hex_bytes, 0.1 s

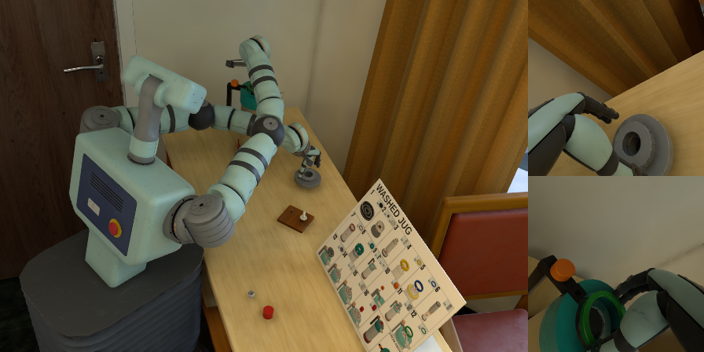R 56 1015 1574, 8 100 1, 20 -2 98, 63, tips 12 -2 104, 18 74 105, 3 73 105. L 240 1234 1425, -1 100 0, -68 0 -73, 76, tips 13 6 104, 18 -81 107, 4 -85 105. Base. Camera 1290, 5 67 74, 100 -7 0

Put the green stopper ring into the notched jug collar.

8037FF8108008008006758008008008008008008008008008008008008008008000ED800800800800800800800800800800800800
